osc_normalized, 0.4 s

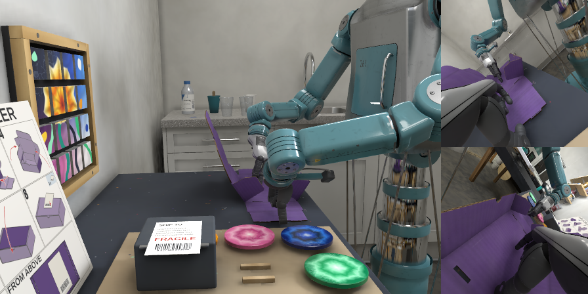R 434 -74 16, 22 -3 -98, 11 99 0, 55, tips 14 -1 124, 13 94 125, 7 43 73. L 445 183 8, -2 -16 -99, 12 98 -16, 29, tips 16 -16 107, 16 -77 107, 7 -44 74. Base. Camera 690 958 322, -14 -97 -18, -99 15 -2

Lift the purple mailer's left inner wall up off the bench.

[0.000, 0.000, 0.000, 0.000, 0.000, 0.000, -0.15, 0.000, 0.000, 0.000, 0.000, 0.000, 0.000, 0.000, 0.000, 0.000, -0.002, -0.013, -0.057, 0.000, 0.000, 0.000, 0.39, 0.000, 0.000, 0.000, 0.000, 0.000, 0.000, 0.000, 0.000, 0.000, 0.000, 0.000, 0.000]
